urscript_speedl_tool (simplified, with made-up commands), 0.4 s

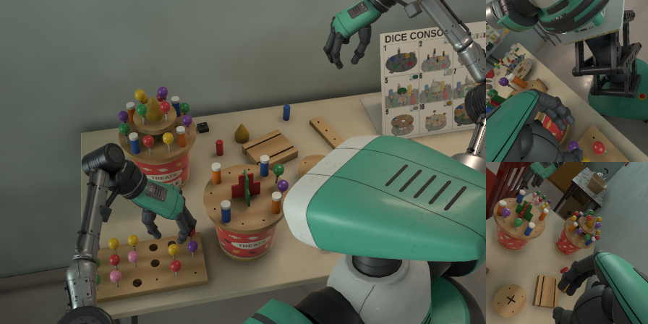R 231 769 1029, 1 100 0, -98 1 -21, 22, tips 15 28 125, 24 65 126, 7 65 126, -10 40 66, -22 40 59. L -156 944 675, 1 100 -1, -100 1 9, 33, tips 15 -23 125, 24 -71 125, 6 -71 125, -10 -40 66, -21 -39 60. Base. Camera 1126, 0 73 68, 100 0 0

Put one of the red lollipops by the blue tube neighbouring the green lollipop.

right: speedl(in_tool([0.000, 0.000, 0.000, 0.00, 0.00, 0.00]), a=5)
right: rq_move(196)
right: set_thumb([0.000, 0.000, 0.000])
right: set_index([0.000, 0.000, 0.000])
right: set_middle([0.000, 0.000, 0.000])
right: set_ring([0.000, 0.000, 0.000])
right: set_little([0.000, 0.000, 0.000])
left: speedl(in_tool([-0.003, -0.001, 0.114, -0.03, -0.02, -0.03]), a=5)
left: rq_move(167)
left: set_thumb([0.000, 0.000, 0.000])
left: set_index([0.000, 0.000, 0.000])
left: set_middle([0.000, 0.000, 0.000])
left: set_ring([0.000, 0.000, 0.000])
left: set_little([0.000, 0.000, 0.000])
set_base([0.000, 0.000, 0.000])
